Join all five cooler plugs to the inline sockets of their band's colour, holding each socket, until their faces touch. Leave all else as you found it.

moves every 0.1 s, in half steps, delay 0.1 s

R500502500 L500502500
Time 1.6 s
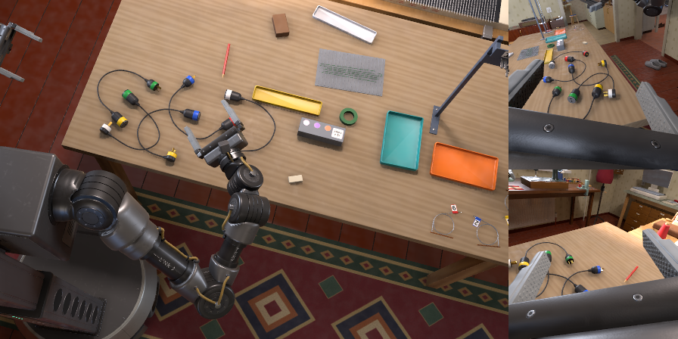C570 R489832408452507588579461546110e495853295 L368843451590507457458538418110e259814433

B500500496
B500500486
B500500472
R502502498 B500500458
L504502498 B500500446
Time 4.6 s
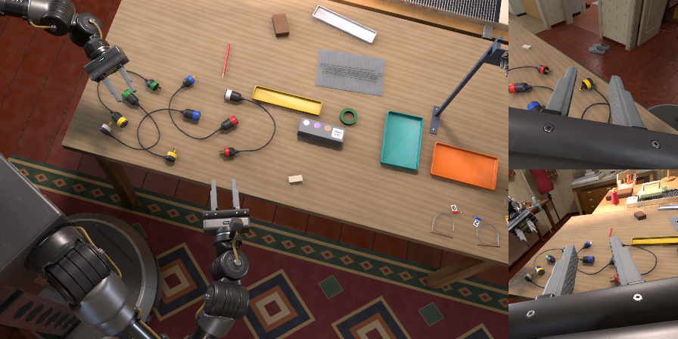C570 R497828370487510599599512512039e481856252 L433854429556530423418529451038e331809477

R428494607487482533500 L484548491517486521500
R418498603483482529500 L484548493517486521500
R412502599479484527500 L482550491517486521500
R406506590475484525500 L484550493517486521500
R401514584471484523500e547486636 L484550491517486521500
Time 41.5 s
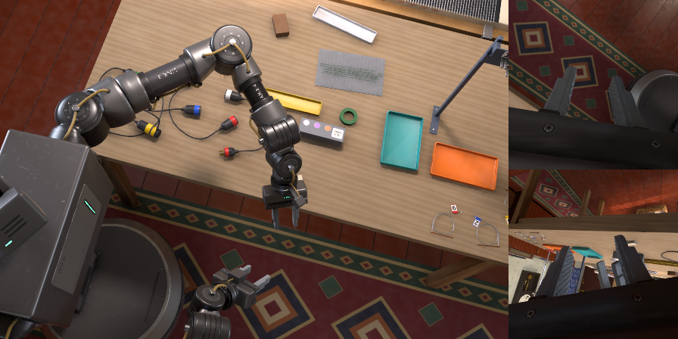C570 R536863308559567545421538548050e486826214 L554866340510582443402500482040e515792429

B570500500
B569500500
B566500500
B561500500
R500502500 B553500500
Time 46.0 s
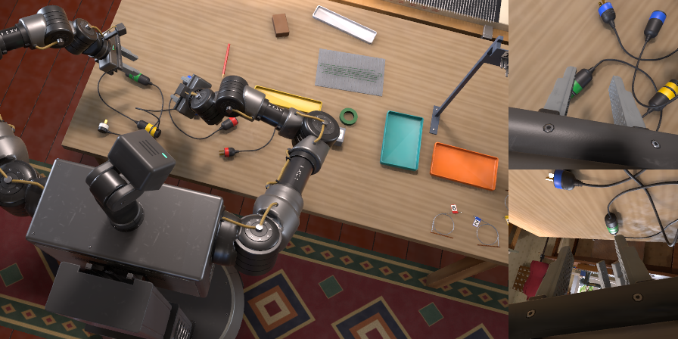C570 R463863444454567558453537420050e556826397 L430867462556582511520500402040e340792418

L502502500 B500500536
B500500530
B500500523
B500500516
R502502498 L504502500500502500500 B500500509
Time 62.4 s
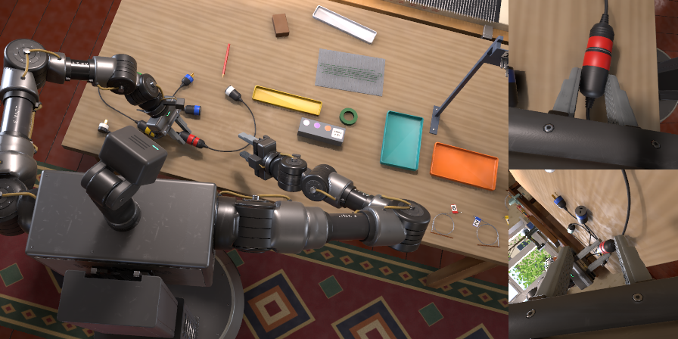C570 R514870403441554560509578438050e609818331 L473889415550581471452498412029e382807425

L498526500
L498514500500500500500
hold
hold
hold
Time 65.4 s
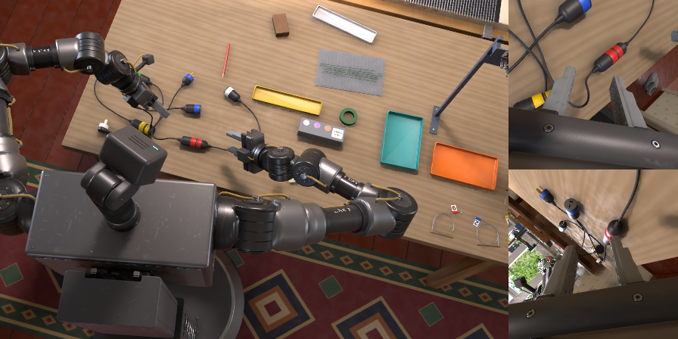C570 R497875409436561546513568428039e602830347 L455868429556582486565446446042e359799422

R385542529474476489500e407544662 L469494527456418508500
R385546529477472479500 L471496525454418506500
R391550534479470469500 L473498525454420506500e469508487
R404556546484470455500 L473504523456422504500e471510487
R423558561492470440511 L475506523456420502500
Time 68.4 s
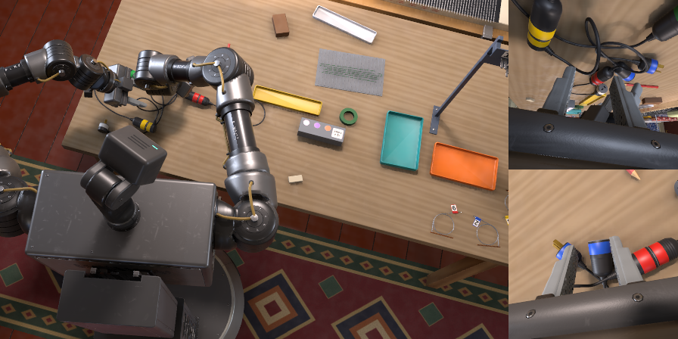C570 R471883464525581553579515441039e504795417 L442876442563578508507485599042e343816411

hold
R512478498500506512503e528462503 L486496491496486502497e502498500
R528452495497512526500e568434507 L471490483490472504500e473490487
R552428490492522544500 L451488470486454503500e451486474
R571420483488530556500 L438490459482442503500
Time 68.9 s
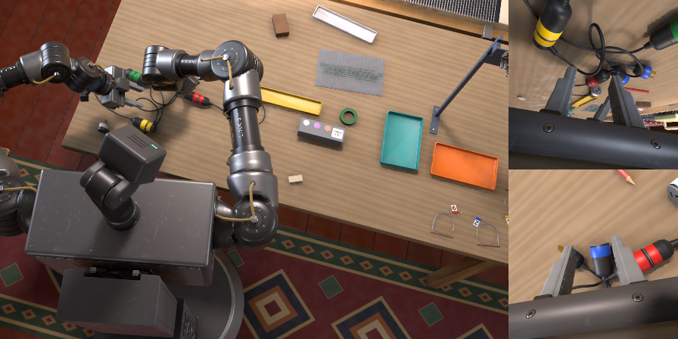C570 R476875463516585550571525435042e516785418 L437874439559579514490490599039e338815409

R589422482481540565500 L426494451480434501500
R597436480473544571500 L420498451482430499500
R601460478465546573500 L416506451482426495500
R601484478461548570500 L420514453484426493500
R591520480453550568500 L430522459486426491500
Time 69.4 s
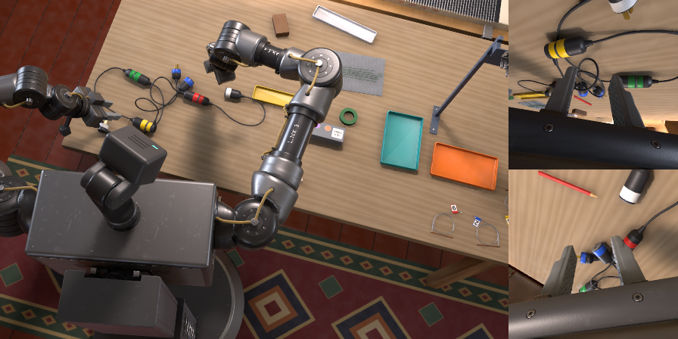C570 R500862458478593529522534408042e565784406 L417874426546582534434506575039e323814397

R577550483447548564500 L439530468488428490500
R555580488446544556500 L457536480491434486500e491514484
R534594491448538546500 L470538489493442486500
R514586495459528532500 L484532495496456488500
R504564498473516519500 L494526500498468492500
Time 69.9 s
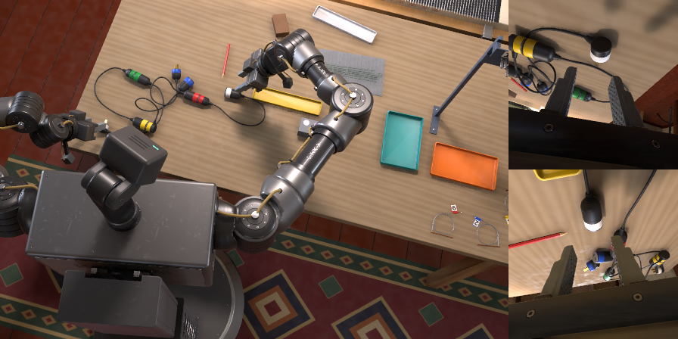C570 R512879455444583504480491402042e576803398 L407881421532580550407519530039e321818393

R500536498488508510500 L498516500
L500508500500494498500
hold
L498502500500500500500
hold
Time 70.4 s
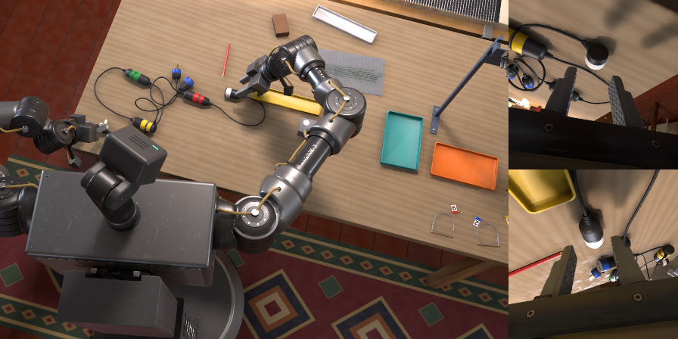C570 R512883455441580501477484404042e575807398 L407883421530580552405521523039e322820393

hold
R492520500 L506522504
R486536499500500498500 L508538510498502500500
R484544497 L508546512
R486534501 L508538512
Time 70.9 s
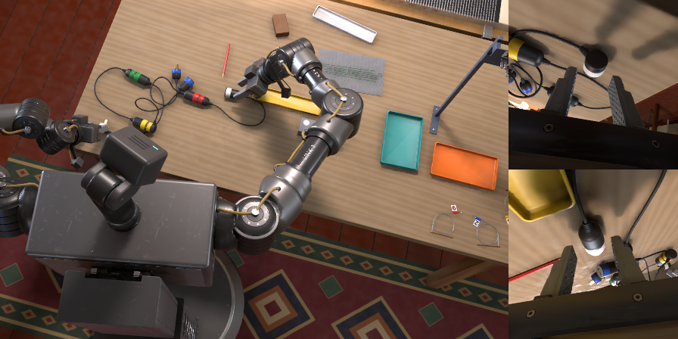C570 R510888455441581501477485404042e573810399 L408888423530581551405521523039e322825390

R490528498 L508530506
R494518498 L506520504
R498512498500500500500
hold
L500502500
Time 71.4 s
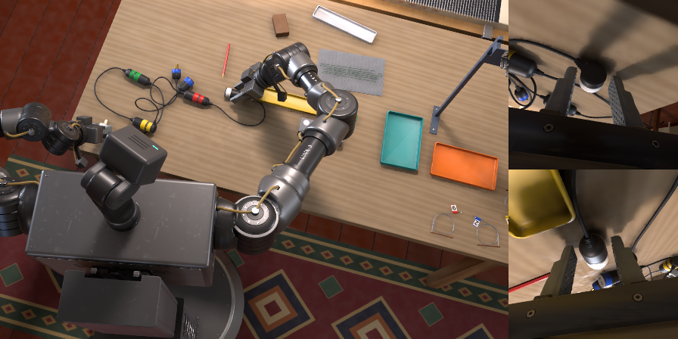C570 R509893454441581501477484404042e571812400 L409892424530581551405521524039e322829388

R500502500500500500460 L500502500500500500461
R500502500500500500460
R500502500500500500460
hold
hold
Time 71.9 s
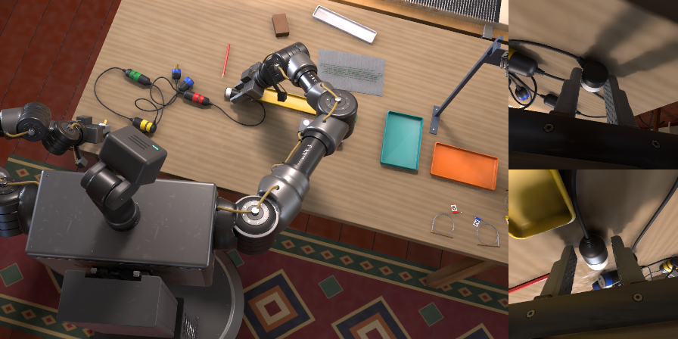C570 R509893454441581501477484404042e571812400 L409892424530581551405521524027e322829389

hold
R500500500500500500465
hold
hold
hold
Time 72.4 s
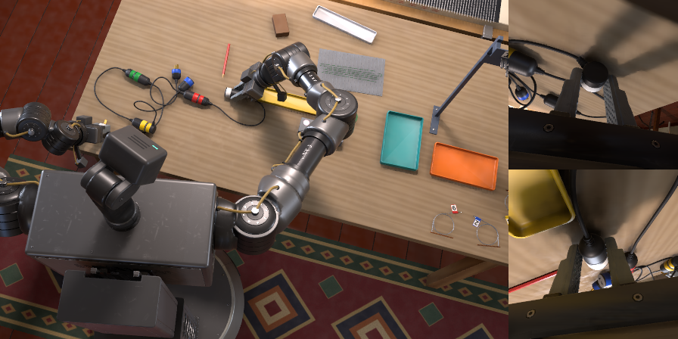C570 R509892454441581501477484404029e571812400 L409892424530581551405521524027e322829388

hold
hold
R494474496 L504484498
R486448491502498502500 L512462496
R475434483516486509500 L528442493498502494500
R465440477531472517500 L542438490494504488500
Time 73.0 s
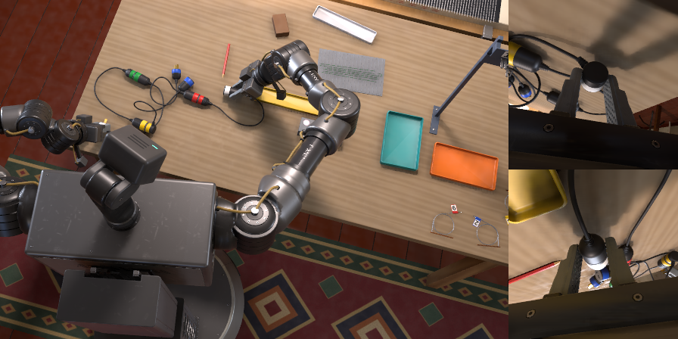C570 R507886453441581501478486403029e575809398 L411887424531580551405522524027e325824395

R459454474543464522500 L555444486489510474500
R457466478551462524500 L563452485484516459500
R453472478555462524500e534518463 L567458485482520449500
R449474476557466524500e529516467 L571460485482522447500
R449478474559468522500e523524469 L575466485480522449500
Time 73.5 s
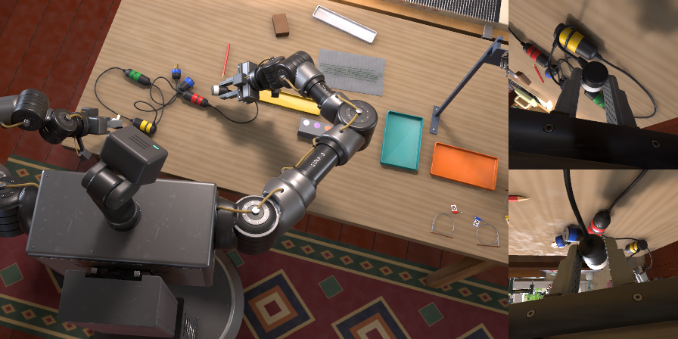C570 R494874447423563512511530405029e584812390 L427873420562570534422555530027e321823390

R453482474561472520500 L577472485478524451500
R453482474563474521500 L579478487478524451500
R451482474565476519500 L575482489478524451500e522538501
R451484474565480517500 L568488491476524451500e530540507
R455488474567484515500 L562494492474524453500
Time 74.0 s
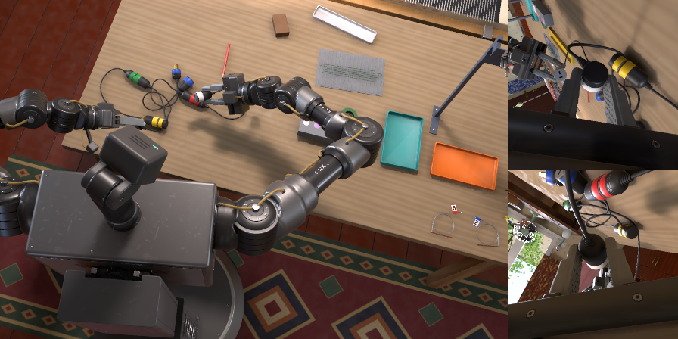C570 R483870441412542520520573435029e587821382 L445868417588546510453583529027e325832389

R463492476567486515500 L554500494476526457500
R467494479566490513500 L546504498478524461500
R473500481554494510500 L536510501481520469500
R477506483540496508500e490528492 L526514503487514479500
R486506489522498505500 L514512503
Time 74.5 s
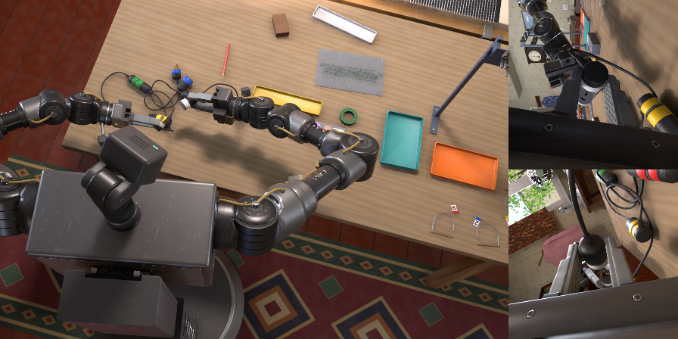C570 R475868435406519528515597483029e586831378 L456868416598514486488598518027e336843392

R494504496 L504506500498502496500
hold
hold
hold
hold
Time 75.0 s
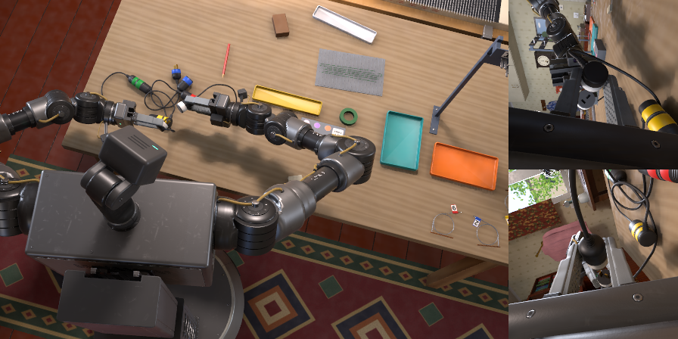C570 R474868434406516529513598489029e585832378 L457869417598511484492598516027e337843392

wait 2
R492502492502494500500 L506502508498506500500
R487502485504488500500 L511502516496510500500
R485504485506488500500 L515500519496512500500
R488504488504490500500 L511502516496510500500
R490502490 L508500510
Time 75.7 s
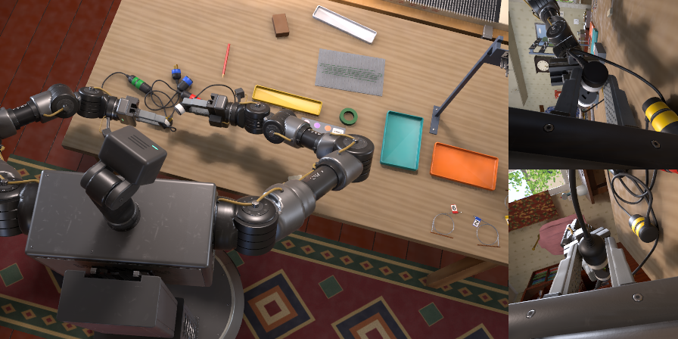C570 R472869432404515523514599493029e584832379 L459869420597510477493599515027e342842397

R492500492 L506502504
hold
hold
hold
R500502500500498502500 L500502502
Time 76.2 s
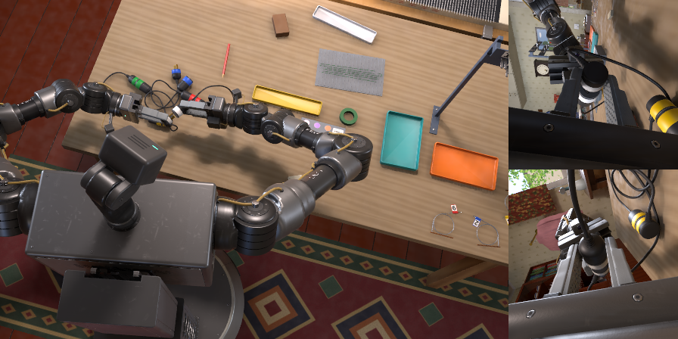C570 R470869431404515522514599493029e584832379 L460869421596510476493599514027e344842398

L500502502500502498500
R496502498 L502500502
R496502496 L504502502
R494502494 L506502504
R494502494 L508502506
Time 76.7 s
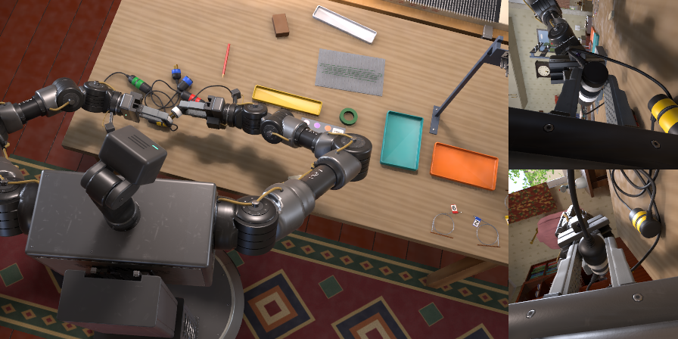C570 R470869430403515521513599493029e583832379 L461869421596510475494599514027e345842399

R490502492 L510500508500498500500
R486502487500496500500 L512500510
R484502487 L512500510500496500500
R483502485500494502500 L514500513
R481502483 L516500513500494500500
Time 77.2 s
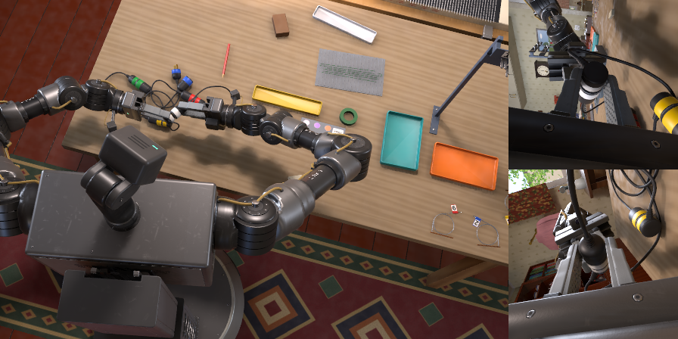C570 R469869430403515521514599494029e583833379 L462869423596510475494599514027e346842400

hold
R484502487 L510500506
R490500492498496500500 L504500502502498500500
R494500496 L500500500
R500500498500498500500 L498500498502500500500
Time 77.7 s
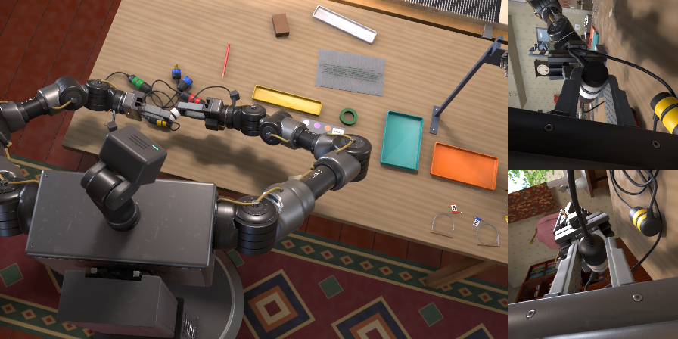C570 R469868429403515521514599494029e583833379 L462869422596510475494599514027e346842400

R500502500 L498502498
hold
hold
R498502498 L502502502
R494502494498498500500 L506502506500498500500
R490502492 L510500508
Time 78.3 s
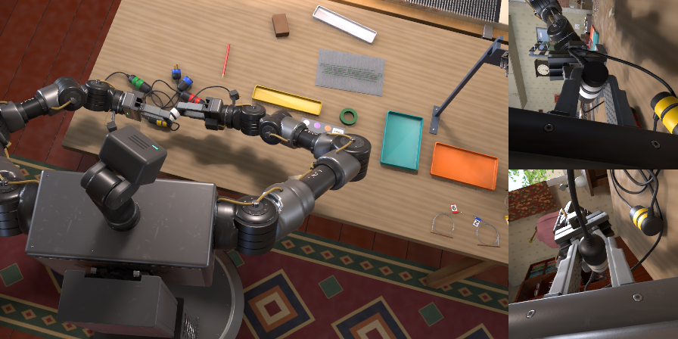C570 R469869430403515521514599494029e583833379 L462869422596510475494599514027e346842400

R486502487 L512500510
L512500510502496500500
hold
R486502487 L508500506
R488500492 L504500504500496500500
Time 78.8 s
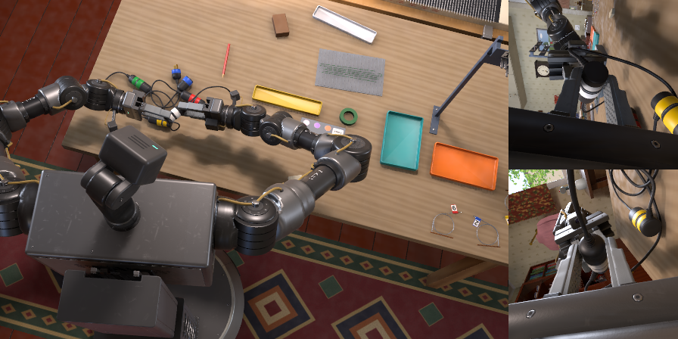C570 R469869430404515522514599494029e583833379 L462869423596510475494599514027e346843400

R492500494 L502500502500498500500
R496500496500498500500 L502500502
hold
L502502502
R496502498
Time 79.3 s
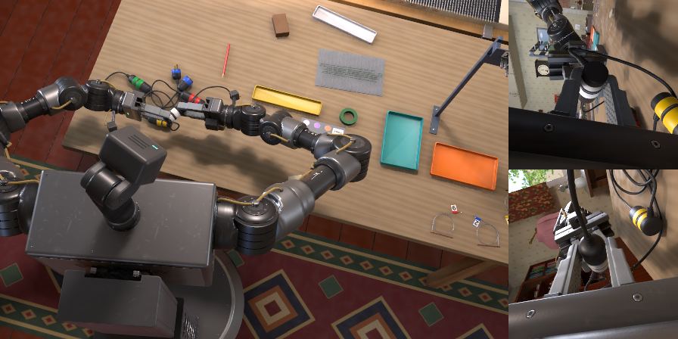C570 R469869429403515521514599494029e583833379 L462869422596509475494599514027e346843399

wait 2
R496502496 L504500502
R492502494 L506500504
R488502490500496500500 L510500508502498500500
R483502485498494500500 L516500513502496500500
R481502483 L517500515500494500500
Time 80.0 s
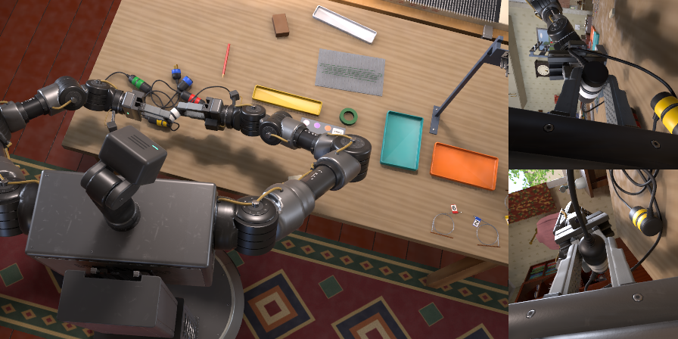C570 R469869430403515521514599494029e583833379 L462869423596509475494599514027e346843400

R479502481498494502500
R483500485 L510498508502496500500
R488500490500496502500 L504498502
R492500496 L500500500502498500500
R498502500 L498502498
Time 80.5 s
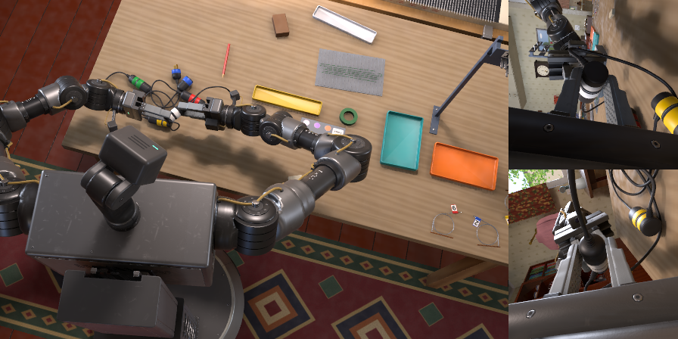C570 R469869429403515521514599494029e583833379 L462869422596510475494599514027e346843399

L498502498
hold
R502500500500502500500
hold
L498502500500502500500
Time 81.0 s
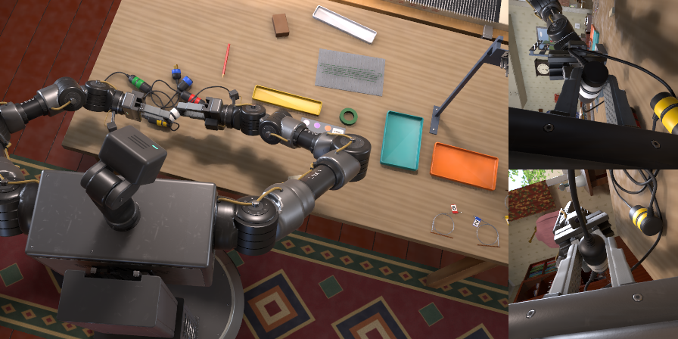C570 R469869429403515521514599494029e583833379 L462869422596510475494599514027e346843399

L498502500
hold
R500502500 L502502500
R496502496498498500500 L506502504500498500500
R492502494 L508502506
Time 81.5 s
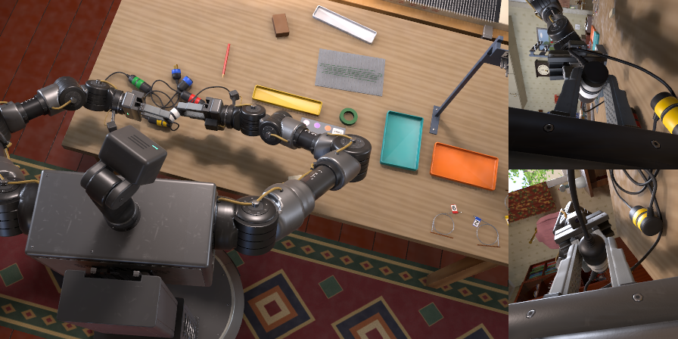C570 R469869429403515521514599494029e583833379 L462869422596509475494599513027e346843399

R486502489500496502500 L510500508
R484502487500496502500 L512500510502496500500
hold
hold
R486500489 L506500506502496500500
R490500492498496502500 L504500504502498500500
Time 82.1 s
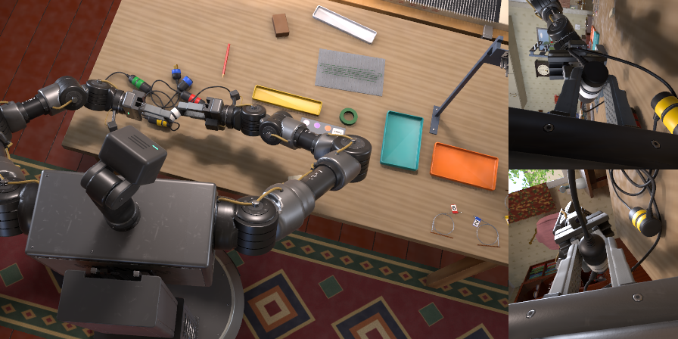C570 R469869430403515521514599494029e583833379 L462869423596509475494599514027e346843399

R494502494498498502500 L502500502
R496502496 L502502500
hold
L502500502500500500500
hold
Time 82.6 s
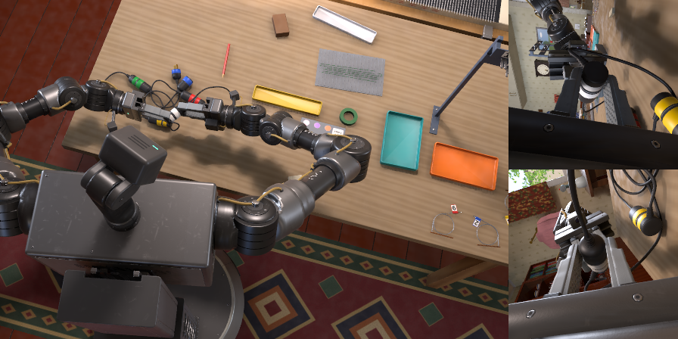C570 R469869429403514521513599494029e583833379 L462869422596510475494599514027e346843399

hold
L502502500502500500510
L502502500502500500507
hold
hold
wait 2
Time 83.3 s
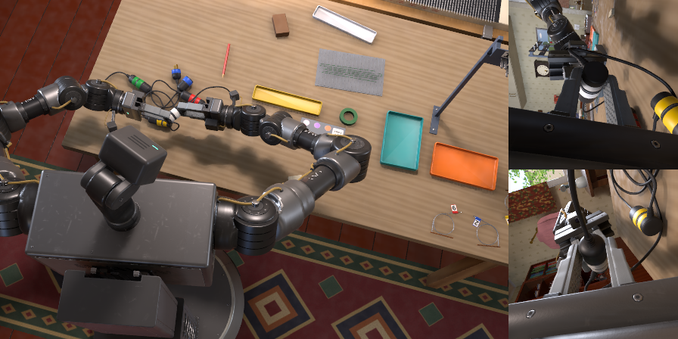C570 R468869429403514521513599493029e583834379 L462869422596510475493599514034e346843400

L500502500500498500500
L496502500500492498500
L494502498500486498500e477508479
L494502496500488498500
hold
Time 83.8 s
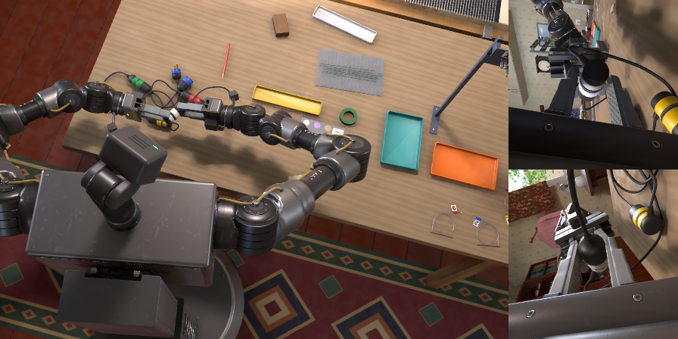C570 R468869429403514520513599493029e583834379 L462869422598509482493599514034e343844397

hold
hold
L500502500500500500466
hold
L500502500
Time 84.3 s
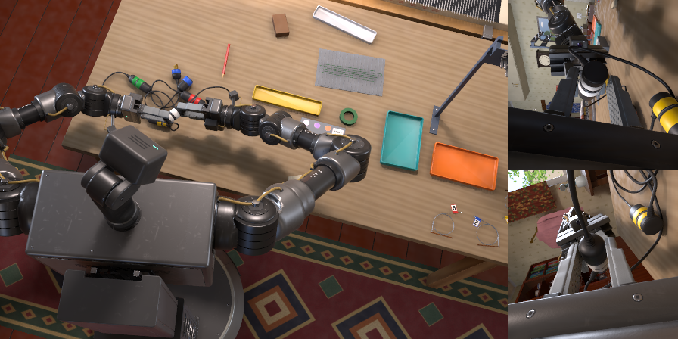C570 R468869429403514520513599493029e583834379 L462869422598509482494599514034e343844396

hold
hold
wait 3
R496500496 L504502502
R492502494500498500500 L508502504502498500500
R490502492500496500500 L510502508
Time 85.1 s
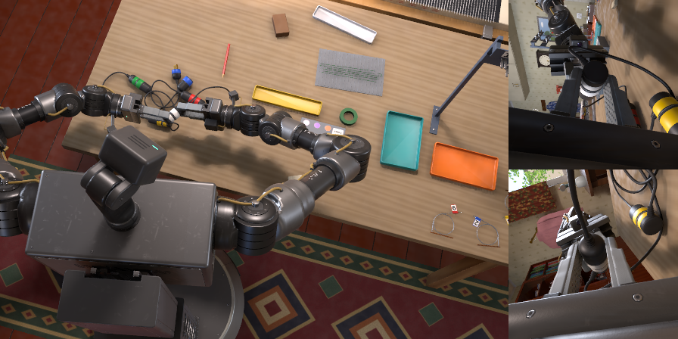C570 R468869429403515521514599493029e583833379 L462869422598509482494599514027e343844396

R486502489 L512500510500496500500
R482500487 L512500510
R482500487498494502500 L512500508
R488500490498496502500e494494510 L508500504
R492500494e498492508 L504502502502498500500
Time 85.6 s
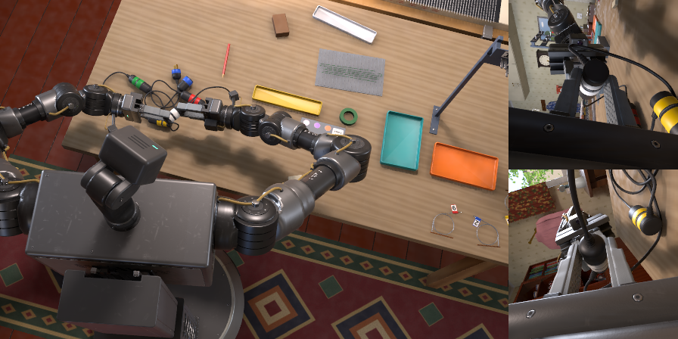C570 R468869429403515520514599494029e583833379 L462869423598508482494599513027e344844396

R496500498500498502500 L500502498
R500502502500500502500 L496504496502500500500
L496502496
hold
hold
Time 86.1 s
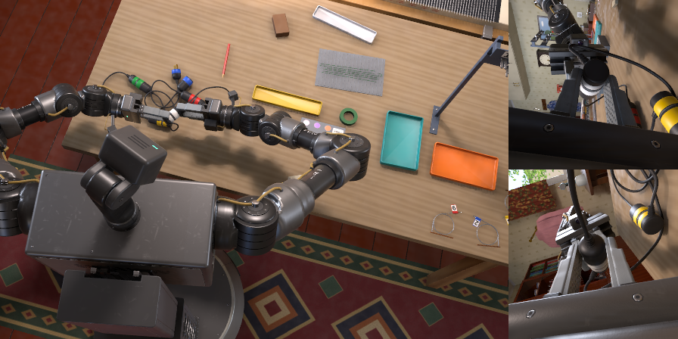C570 R468869429403514520513599494029e583833380 L462869423598509483494599514027e343844396

L498504496500502500523
hold
hold
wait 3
R502502500
hold
